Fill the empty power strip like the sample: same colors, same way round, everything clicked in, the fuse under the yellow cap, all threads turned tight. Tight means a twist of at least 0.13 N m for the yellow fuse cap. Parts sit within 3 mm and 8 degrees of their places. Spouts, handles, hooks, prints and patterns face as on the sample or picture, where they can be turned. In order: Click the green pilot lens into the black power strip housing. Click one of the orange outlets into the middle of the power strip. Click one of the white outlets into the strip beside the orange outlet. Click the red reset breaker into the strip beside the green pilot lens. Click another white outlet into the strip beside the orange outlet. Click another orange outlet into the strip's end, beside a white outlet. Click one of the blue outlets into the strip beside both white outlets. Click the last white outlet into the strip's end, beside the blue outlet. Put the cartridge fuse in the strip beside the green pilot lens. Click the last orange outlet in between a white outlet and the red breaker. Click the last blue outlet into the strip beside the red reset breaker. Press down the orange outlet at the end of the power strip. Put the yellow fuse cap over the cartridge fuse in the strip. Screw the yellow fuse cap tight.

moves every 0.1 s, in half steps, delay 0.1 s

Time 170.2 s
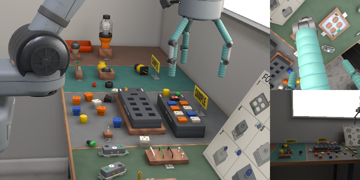C520 R540578499499600499520500402128e487498474

hold
B500503500
B500511500
B500522500
B500533500
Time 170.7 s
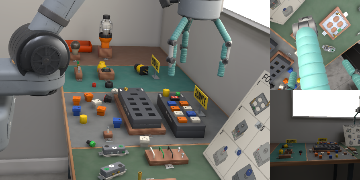C520 R539578502499600500520500402128e487498476

B499543500
B499552500
B500558500
B500562501
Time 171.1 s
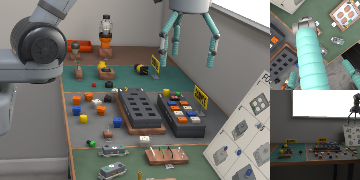C520 R535578521499600500520500402128e483498493

B499565501
B499566500
B500565500
B500562500
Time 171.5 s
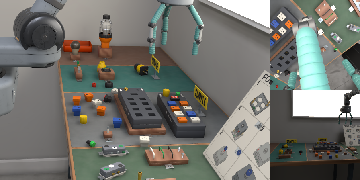C520 R529578550500600499520500402128e477498521

B499558500
B499551500
B500543501
B500533500
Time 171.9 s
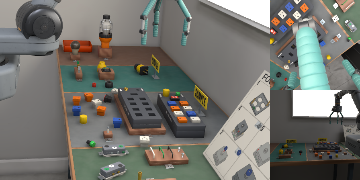C520 R524578574500600499520499402128e472498546

B500523500
B500512500
hold
hold
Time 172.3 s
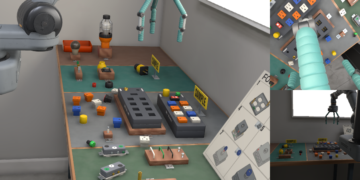C520 R522578583499600499520499402128e470498557

hold
hold
hold
hold
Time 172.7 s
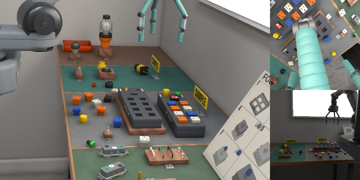C520 R523578582499600499520500402128e470498556

hold
hold
R500506500e500506500
R500516500e500516500
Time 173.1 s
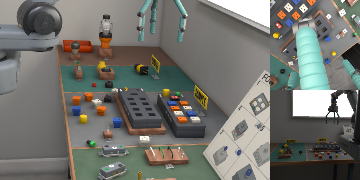C520 R523578582499600499520500402128e470498556

R500528500e500528500
R500538500e500538500
R500548500e500542500
R500552500e500542500
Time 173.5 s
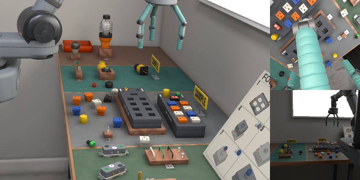C520 R523585582499600499520500402128e470503556

R500546500e500542500
R500542500e500542500
R500540500e500542500
R500540500e500542500
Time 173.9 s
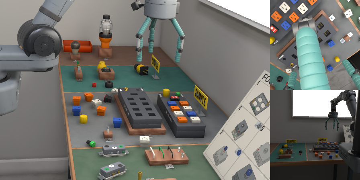C520 R522596582499600499520500402128e470512557

R500542500e500542500
R500542500e500542500
R500542500e500542500
R500542500e500542500
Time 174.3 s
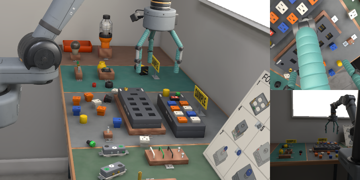C520 R522605582499600499520500402128e470522557

R500540500e500542500
R500542500e500542500
R500542500e500542500
R500542500e500542500
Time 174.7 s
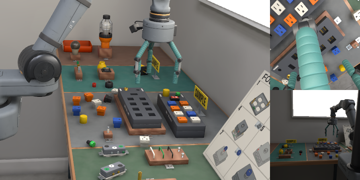C520 R523614582499600499520500402128e470531556

R500540500e500542500
R500538500e500542500
R500530500e498540499
R500520500e498530499
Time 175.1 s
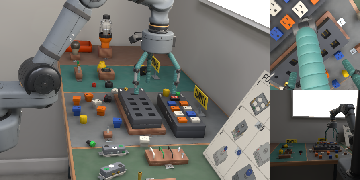C520 R522623582499600499520500402128e470540556

hold
hold
hold
hold
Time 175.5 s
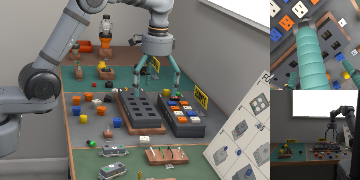C520 R522624582500600499520500402128e470544556

hold
R498500499500508500460
R497500498500516500460
R495500493502526501460
R493502489502536501460
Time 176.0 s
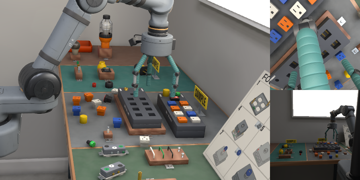C520 R522624582499600499514500401123e469543556

R491502485502540501460
R487500484500538503460
R484498482499538502460
R482500478499538502460
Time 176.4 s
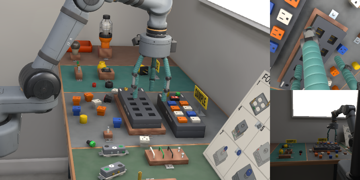C520 R520624579498600501486500401089e467542555

R477500474502538501460
R475502470502538501460
R473500466499538502500
R472500465499538502500
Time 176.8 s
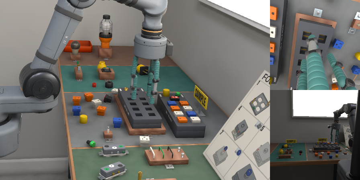C520 R515624573498600502458501409053e462539551

R468500462500538503500
R468500460500538503500
R468500460499538504500
R468502460499540504500
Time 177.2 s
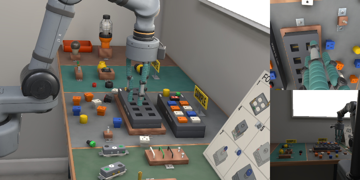C520 R509624565498600502434500425031e455537547

R468502460498538503500
R467500458499538502500
R468500460499538502500
R468500460499538504500
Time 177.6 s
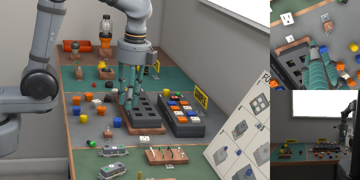C520 R502624556497600503415499448031e448535543

R468500460499538504500
R467500461498538503500
R467500461498538503500
R470500461499538504500
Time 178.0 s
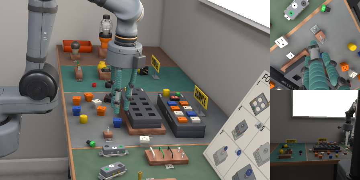C520 R495624548496600504403497475031e441534540

R470500461499538504500
R470502464498538503500
R474504469498538503500
R477508471498538503500
